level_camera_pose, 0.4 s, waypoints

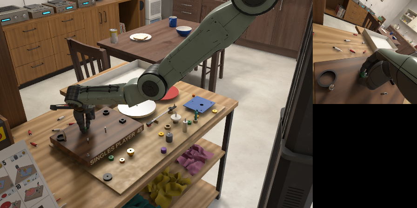R -326 793 1113, 0 100 0, -1 0 100, 18, tips 19 36 149, 31 73 150, 7 71 150, -13 52 68. Base. Camera 869, 0 52 86, 100 0 0
R418698528500600500499500600018t500500500i500500500m500500500r500500500 B500500500

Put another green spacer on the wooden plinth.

R423690524499600501509500600045t500488500i500514500m501515500r500497510
